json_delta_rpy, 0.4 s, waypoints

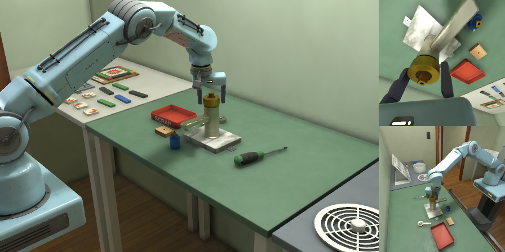R 715 60 150, 0 1 -100, -79 61 1, 64. Base. Camera -192 -950 680, 59 70 -42, 75 -66 -4

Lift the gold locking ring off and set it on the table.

{"arm": {"position": {"x": 24.2, "y": 11.9, "z": 0.0}, "rotation": {"roll": -0.1, "pitch": 0.4, "yaw": -51.1}}, "base": {"forward": 0.1, "left": 0.1, "turn_left": 0.0}}
